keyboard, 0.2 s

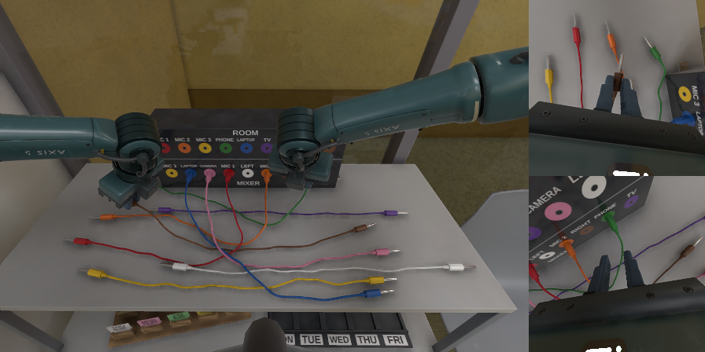R 82 380 416, 16 87 46, 95 -1 -31, 23. L -285 398 376, -44 88 20, 42 0 91, 13. Base. Head 0 41. Camera 1283, 0 66 75, 100 0 0

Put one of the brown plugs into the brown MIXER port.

R> d35 f1 s18 e8 L> d44 r8 w5 e7 x12
